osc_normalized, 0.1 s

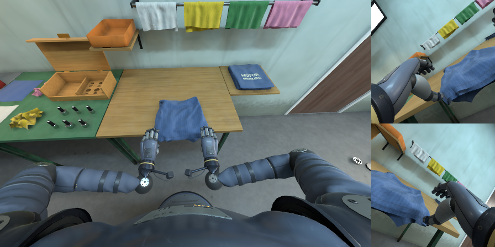R 438 -108 876, 80 0 -60, 60 0 80, 72, tips 15 3 125, 21 90 126, 4 91 126, -13 91 122, -27 92 108. L 438 128 877, 80 -5 -60, -60 4 -80, 72, tips 15 -3 125, 21 -90 126, 4 -90 126, -13 -91 122, -28 -92 108. Base. Head -3 54. Camera 123 -3 1444, 58 -3 -81, -5 -100 0

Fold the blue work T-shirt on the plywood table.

[-0.035, -0.001, -0.067, 0.002, -0.091, 0.000, -0.54, 0.000, 0.000, 0.000, 0.000, 0.000, 0.000, 0.000, 0.000, 0.000, 0.000, 0.000, 0.000, 0.002, 0.006, -0.002, -0.038, -0.004, -0.065, -0.005, -0.090, 0.019, -0.55, 0.000, 0.000, 0.000, 0.000, 0.000, 0.000, 0.000, 0.000, 0.000, 0.000, -0.007, 0.000, 0.000, 0.000, 0.000, 0.000, 0.000, 0.000, 0.000, 0.000]
